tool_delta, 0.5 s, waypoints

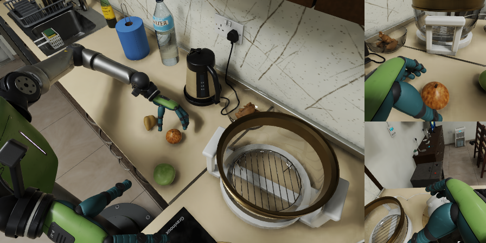R -109 392 114, 63 62 46, 59 -1 -81, 96, tips 15 -12 123, 21 106 124, 4 106 125, -13 107 122, -28 104 102. L -122 764 548, 6 80 -60, -99 13 8, 89, tips 15 6 125, 21 -98 125, 4 -98 125, -13 -99 122, -28 -99 105. Camera 815, -9 80 60, 99 11 0

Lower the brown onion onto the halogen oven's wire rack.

R500500500 L502500543502500499492t500496499i500504500m500504500r500504500l500503502
